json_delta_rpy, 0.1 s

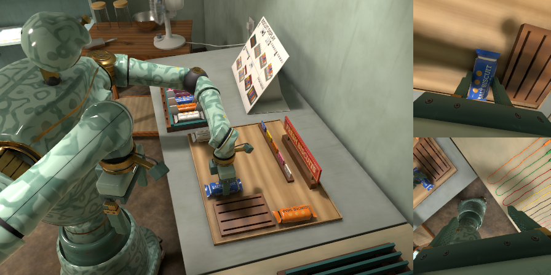R 370 -244 314, 0 0 -100, 0 -100 0, 110. L 517 63 34, 1 -1 -100, 37 -93 1, 41. Base. Camera 611 -602 838, -16 73 -66, 98 18 -3

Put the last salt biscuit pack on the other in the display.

{"left": {"position": {"x": 0.3, "y": -0.1, "z": 6.8}, "grip": 0.36}}
